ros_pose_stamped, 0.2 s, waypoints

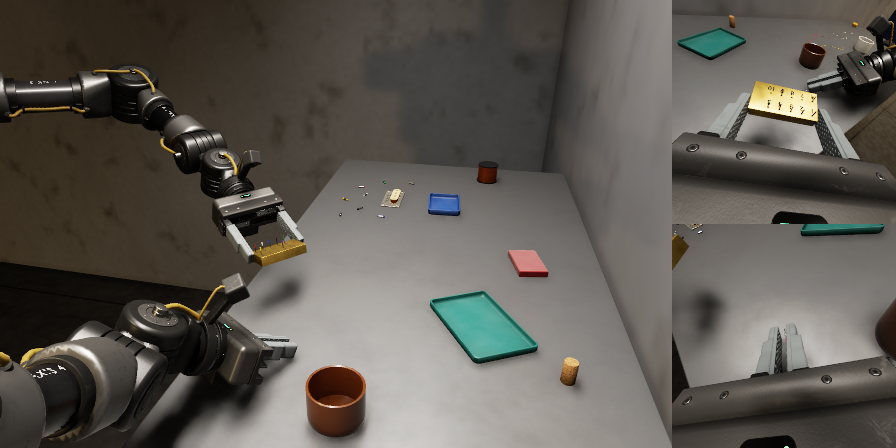R 521 -334 17, 83 24 -50, 28 -96 0, 8. L 573 -167 84, 12 -93 -33, -99 -13 0, 80. Camera 334 -880 472, 40 81 -42, 89 -45 -1
right_pose: {position: {x: 0.5211, y: -0.3341, z: 0.0171}, orientation: {x: -0.857, y: -0.121, z: -0.496, w: 0.069}}
right_gripper: {position: 0.0080}
left_pose: {position: {x: 0.5735, y: -0.1673, z: 0.0837}, orientation: {x: 0.615, y: -0.537, z: 0.433, w: 0.381}}
left_gripper: {position: 0.0798}

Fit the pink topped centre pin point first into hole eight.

right_pose: {position: {x: 0.5203, y: -0.3338, z: 0.0169}, orientation: {x: -0.857, y: -0.122, z: -0.496, w: 0.069}}
right_gripper: {position: 0.0090}
left_pose: {position: {x: 0.5735, y: -0.1668, z: 0.0846}, orientation: {x: 0.614, y: -0.536, z: 0.435, w: 0.383}}
left_gripper: {position: 0.0698}
